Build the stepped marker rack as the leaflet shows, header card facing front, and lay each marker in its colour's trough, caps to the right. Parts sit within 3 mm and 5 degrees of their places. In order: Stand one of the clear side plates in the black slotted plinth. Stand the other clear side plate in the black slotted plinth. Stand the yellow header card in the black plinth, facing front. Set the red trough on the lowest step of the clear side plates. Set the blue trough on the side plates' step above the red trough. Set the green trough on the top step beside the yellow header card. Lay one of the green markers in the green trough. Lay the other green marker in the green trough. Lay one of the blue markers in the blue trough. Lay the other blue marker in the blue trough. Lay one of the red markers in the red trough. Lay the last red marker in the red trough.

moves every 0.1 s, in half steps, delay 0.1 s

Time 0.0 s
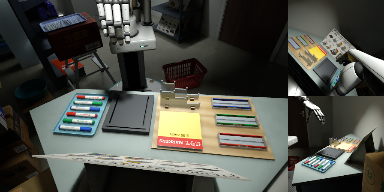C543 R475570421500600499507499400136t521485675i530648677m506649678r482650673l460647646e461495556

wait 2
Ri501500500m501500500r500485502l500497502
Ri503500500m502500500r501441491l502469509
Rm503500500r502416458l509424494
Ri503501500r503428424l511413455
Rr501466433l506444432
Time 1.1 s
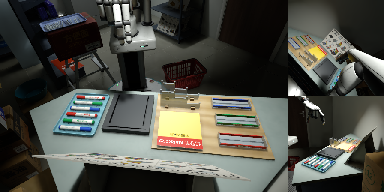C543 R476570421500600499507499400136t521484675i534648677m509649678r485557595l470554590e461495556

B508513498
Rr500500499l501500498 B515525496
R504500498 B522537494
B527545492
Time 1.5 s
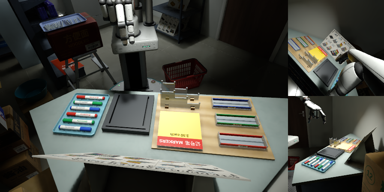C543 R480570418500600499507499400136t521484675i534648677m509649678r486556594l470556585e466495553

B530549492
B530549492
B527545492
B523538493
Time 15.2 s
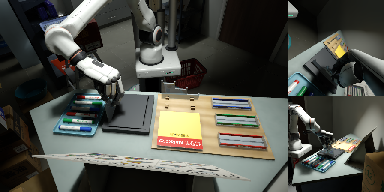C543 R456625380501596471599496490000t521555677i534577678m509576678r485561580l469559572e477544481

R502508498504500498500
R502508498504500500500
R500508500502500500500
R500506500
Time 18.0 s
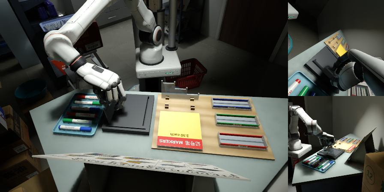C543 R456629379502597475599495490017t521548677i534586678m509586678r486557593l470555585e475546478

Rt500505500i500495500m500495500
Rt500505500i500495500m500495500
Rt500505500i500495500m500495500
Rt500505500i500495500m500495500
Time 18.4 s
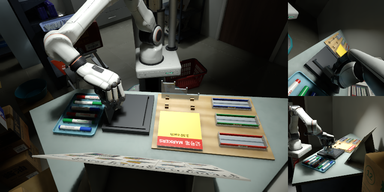C543 R456629379502597475599495490006t521553677i534581678m509580678r486557594l470555585e475546478

Rt500505500i500495500m500495500
Rt500501500i500499500m500499500
Rt501505498i499498499m499499499r500500499
Rt501510496i499497498m499497498r500500496l500501497
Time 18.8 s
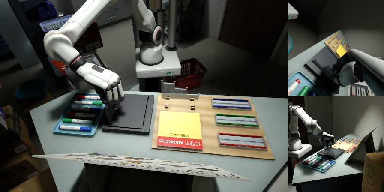C543 R456629379502597475599495490002t521554678i534578678m509578678r486557594l470555585e475546478

Rt501512496i499495498m499496498l501501496
Rr500500496
Rm500495498r500500496l501501496
Rr500500496
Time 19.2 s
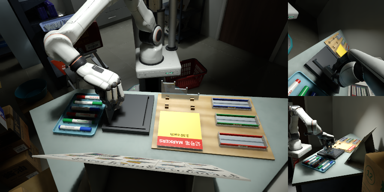C543 R456629379502597475599495490001t521556677i534578678m509578678r486557589l470556580e475546478

Rr500501496l501501497
Rr500501496l500501497
Rt501507498i499496499m500497498r500500498
R500498502t500502500i500499500m500499500r500499501l500500501
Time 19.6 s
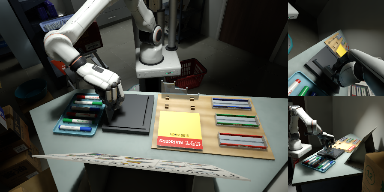C543 R456629379502597475599495490001t521556677i534578678m509578678r486558585l470558576e475546478

Rt500499500i500501500m500501500
R498500502t500499500i500502500m500502500r500500502
Rt500498500i500502500m500502500
R498500502t500498500i500503500m500503500
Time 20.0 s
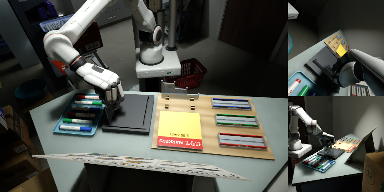C543 R455630379502597475599495490004t521554677i534580678m509579678r486557586l470557578e475546478

Rt500494500i500506500m500506500r500500502l500499502
Rt500491500i500508500m500508500r500500503
Rr499501504l500499502
Rr500500503l500500502
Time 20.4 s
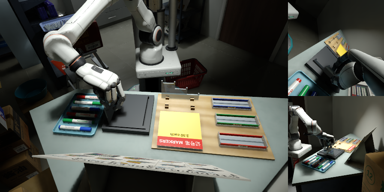C543 R455630379502597475599495490018t521547677i534587678m509586678r486557589l469556580e475546478

Rr500500503l500500502
R502482502r500500503l500500502
R502448502r500500502l501500502
R508414504500504500500r500500502l501500502
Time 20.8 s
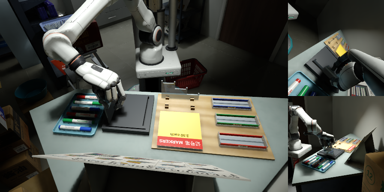C543 R455625379502597475599495490023t521544677i534589678m509588678r486558593l469556582e475546478

R520396507500514500500
R542412512500528502500l500499502
R567456520502542502500
R581492521502552502500
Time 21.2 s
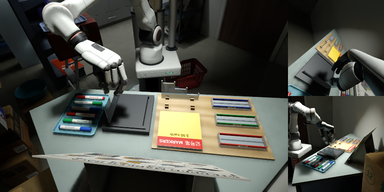C543 R464608381496597476595496470023t521544677i534589678m509588678r486557594l470555585e485538490

R587504525500556502500
R591504527498558502500
R585504525498554502500
R577504521498550502500
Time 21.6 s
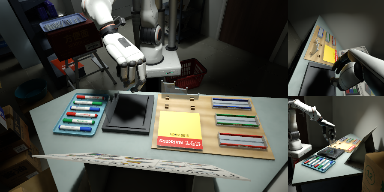C543 R480609385487597481577498437023t521544677i534589678m509588678r486557594l469555585e496533507

R567504520498544502500
R561502518498538502500
R557502514498536500500
R553502514498534500500
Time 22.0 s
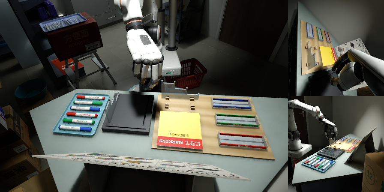C543 R494610389480597487552499415023t521544677i534589678m509588678r486557594l469555585e502532523

R549504514500532502500
R548502512500530502500
R548502510500530502500
R550502512500532500500
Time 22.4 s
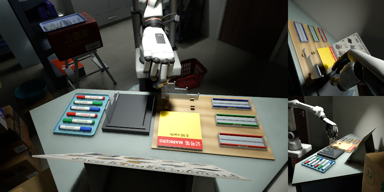C543 R505611392476597492530500405023t521544677i534589678m509588678r486557594l469555585e501532529

R553504514500536500500
R557502514500538502500
R558502512500538502500
R554502512500538502500
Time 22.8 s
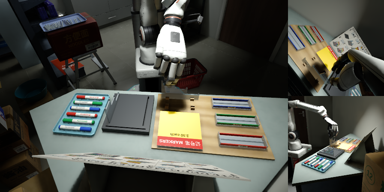C543 R518611396475597500499499400023t521544677i534589678m509588678r486557594l469555585e499532526

R540502511502530502500
R520502505
R504500502502502500500
hold
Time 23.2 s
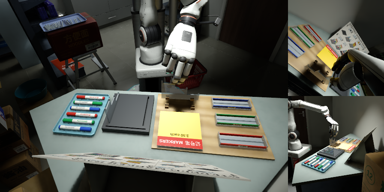C543 R524612397474596503485500401023t521544677i534589678m509588678r486557594l469555585e500532522

hold
R498500500
hold
R496502498
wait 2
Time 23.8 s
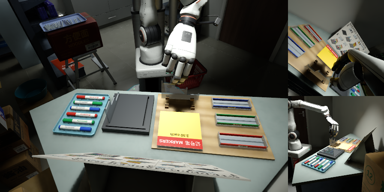C543 R524612397474596504485500401023t521544677i534589678m509588678r486557594l469555585e500532521

hold
R500542504
R500582508
R500588506
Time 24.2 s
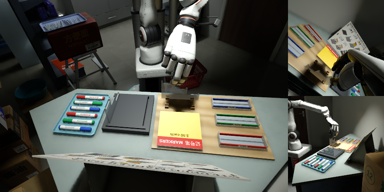C543 R524618397474596504485500401023t521544677i534589678m509588678r486557594l469555585e501532520

R500566504
R498536502
R498512502
hold
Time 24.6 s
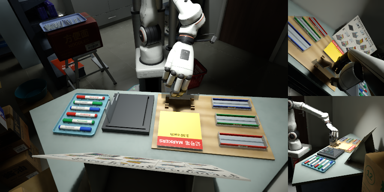C543 R524630397474596504485500401023t521544677i534589678m509588678r486557594l469555585e502532517

hold
hold
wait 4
Rt500507500i499494500m500494500
hold
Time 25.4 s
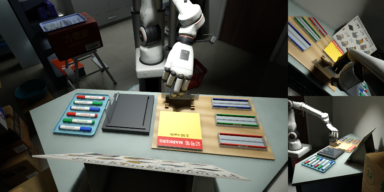C543 R524631398474596504485500401023t521544677i534589678m509588678r486557594l469555585e502532518

Rt500507500i500494500m500494500
Rt500506499i500494499m500494499
Rt500506500i500494500m500494500
Rt500505500i500494500m500494500
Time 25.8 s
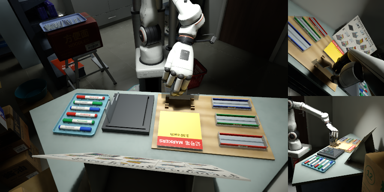C543 R524630398474596504485500401005t521553677i534580678m509580678r486557594l469555585e502532518

Rt500499500i500495500m499500500
Rt500504498i500498499m499498499r500500499l501500499
Rt501510496i499497498m499496497r500500497l501501497
Rt501516495i498496498m500494497r500500496l501501496
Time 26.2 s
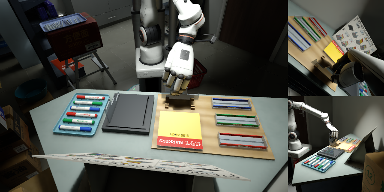C543 R524631398474596504485500401002t521554677i534577678m509577678r486557593l470555584e502532518

R498480500i498494498m500493497r500500496l501501496
R498448500r500500496l501501496
R490434494498486500500r500500496
R473444485500464500500i499493497r499500496l500501497
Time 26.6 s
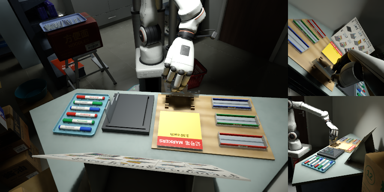C543 R524624397474597503487500401000t521556676i533578678m509577678r486557588l470557579e501532519

R463462479500452500500r499501496l500501497
R463480477500452500500
R467494481498458500500r500501496l500501497
R469496483498462498500
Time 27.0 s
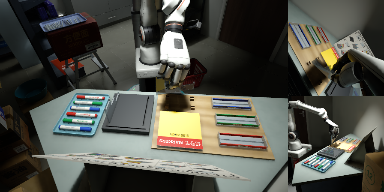C543 R517617393473596495521500402000t521556676i534577678m509577678r486558584l470558576e500532525

R471496485498464498500r500501496l500501497
R471498485498468500500
R473500485498470500500
R473500485498470500500r499502499
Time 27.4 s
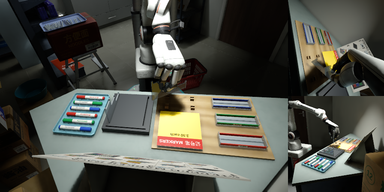C543 R511617389475596487546500411000t521556676i534577678m509577678r486559580l469559573e501532525

R473500485498468500500
R471500485498466500500
R469500483500462500500
R467502479500458500500
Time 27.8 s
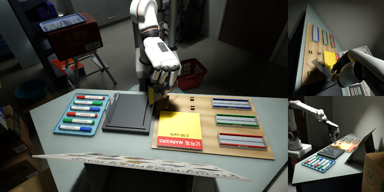C543 R505617385479596480567499425000t521556676i534577678m509577678r485560580l469559572e502532520

R463502477498454500500
R457502476500450500500
R455504474500446500500
R455508474500446500500
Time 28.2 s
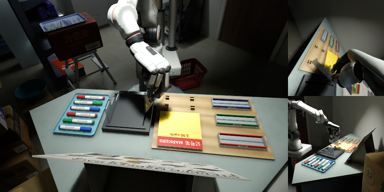C543 R497617378488595471591499459000t521556676i534577678m509577678r485560580l469559572e497533503

R463516479500454502500
R473526485502470502500
R486526493502484502500
R492516498502492500500
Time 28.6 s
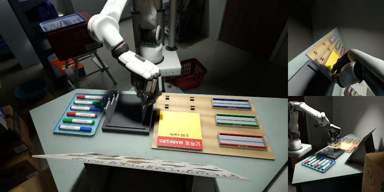C543 R491621374495595469598499483000t521556676i534577678m509577678r485560580l469559572e493536492

hold
hold
hold
hold
hold
